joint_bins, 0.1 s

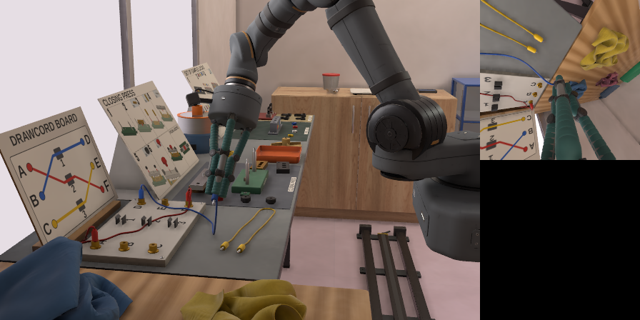R joints -31 63 25 105 12 74 39, 533 42 139, 12 48 -87, -95 32 5, 15. Torso joints 699. Base. Camera 297 1024 457, 18 -95 -25, -98 -19 0

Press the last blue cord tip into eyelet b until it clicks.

126 124 120 124 118 129 133 0 128 128 128 128
